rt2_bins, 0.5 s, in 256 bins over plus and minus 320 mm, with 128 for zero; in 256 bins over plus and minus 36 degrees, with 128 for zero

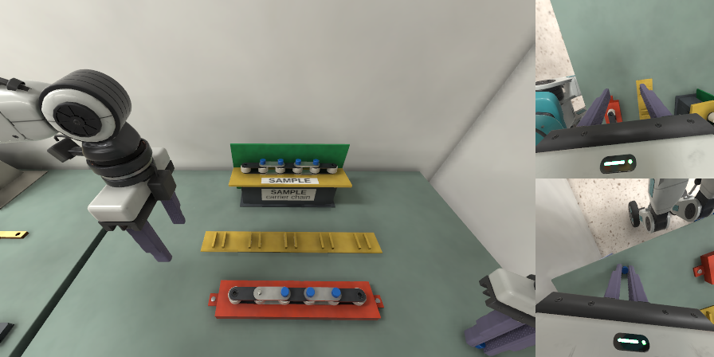R 261 -380 15, -11 5 -99, 41 91 0, 15. L 340 220 143, 0 0 -100, 99 11 0, 70. Base. Camera 153 9 488, 73 8 -68, 11 -99 0

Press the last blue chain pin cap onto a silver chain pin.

0 131 137 153 128 128 128 255 128 128 128 128 128 128 116 128 128 128
